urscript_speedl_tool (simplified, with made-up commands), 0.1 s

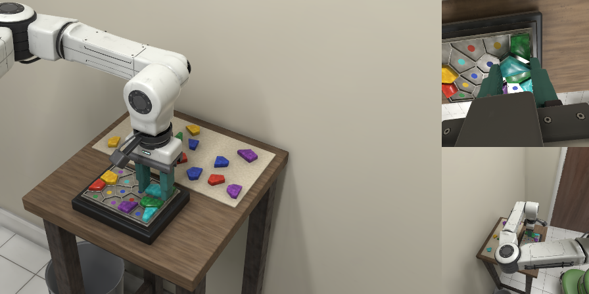R -96 770 820, 0 100 1, 90 0 -43, 40. Base. Camera 836, 3 63 78, 100 -4 0

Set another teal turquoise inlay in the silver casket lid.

speedl(in_tool([0.001, 0.000, 0.023, 0.00, 0.00, 0.00]), a=5)
rq_move(161)
set_base([0.000, 0.000, 0.00])
